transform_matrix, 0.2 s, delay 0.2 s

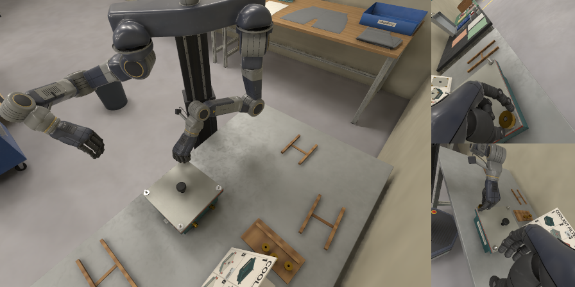R 267 -436 322, 0 -1 -100, 26 97 -1, 40, tips 15 19 124, 21 74 126, 4 74 125, -13 75 122, -28 76 109. L 240 -136 126, 0 0 -100, -60 80 0, 4, tips -2 -35 124, 32 -63 126, 7 -45 70, -10 -42 63, -22 -41 56. Base. Camera 855 -88 916, -64 10 -76, 22 97 -5
right matrix: -0.965 0.262 -0.001 0.267 0.262 0.965 -0.005 -0.436 0.000 -0.006 -1.000 0.322; gripper: 0.040; thumb: 0.015 0.019 0.124; index: 0.021 0.074 0.126; middle: 0.004 0.074 0.125; ring: -0.013 0.075 0.122; little: -0.028 0.076 0.109
left matrix: -0.803 -0.596 -0.003 0.240 -0.596 0.803 -0.001 -0.136 0.003 0.002 -1.000 0.126; gripper: 0.004; thumb: -0.002 -0.035 0.124; index: 0.032 -0.063 0.126; middle: 0.007 -0.045 0.070; ring: -0.010 -0.042 0.063; little: -0.022 -0.041 0.056
base: 0.000 0.000 0.000

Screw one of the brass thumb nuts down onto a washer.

right matrix: -0.965 0.262 -0.001 0.267 0.262 0.965 -0.006 -0.436 0.000 -0.006 -1.000 0.322; middle: 0.004 0.073 0.125; little: -0.028 0.077 0.109
left matrix: -0.803 -0.596 -0.004 0.240 -0.596 0.803 -0.001 -0.135 0.003 0.002 -1.000 0.126; gripper: 0.020; thumb: 0.015 -0.023 0.124; index: 0.015 -0.073 0.125; middle: 0.007 -0.045 0.069; little: -0.021 -0.041 0.055
